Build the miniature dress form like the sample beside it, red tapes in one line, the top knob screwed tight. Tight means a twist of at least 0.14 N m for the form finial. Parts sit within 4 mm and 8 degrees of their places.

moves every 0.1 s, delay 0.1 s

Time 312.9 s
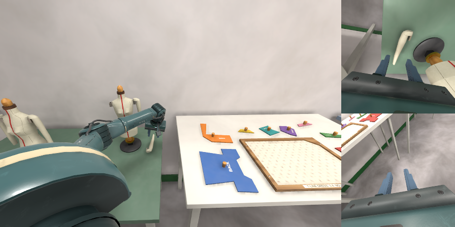C529 R637606197560557556568500427031e538594134 L469633414479594528402479496044e436573339 E543529

L500511502
hold
hold
hold
L499505501
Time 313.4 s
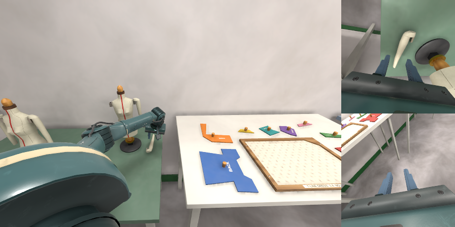C529 R637606197560557556568500427031e539594134 L469637415479594529402479497044e437575339 E543529

L497510503
L495515505e506508498
L495518506
L495522506
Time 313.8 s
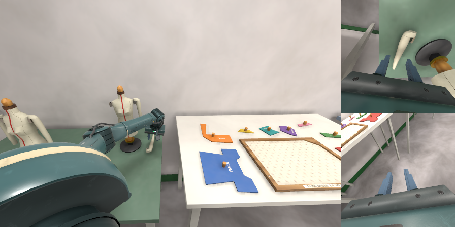C529 R637606197560557556568500427031e539594134 L468640416479594529402479496044e439576339 E543529

L494521506501500501500
L495517505
L497512504
L499506502
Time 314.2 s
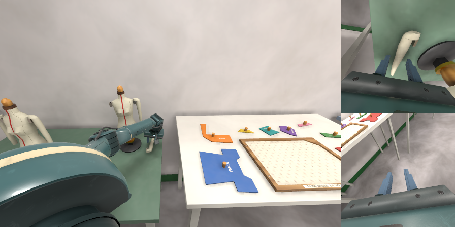C529 R637606197560557556568499427031e538594134 L465649418478593529402478496044e443579339 E543529

L499501501
hold
L500500500500500500465
hold
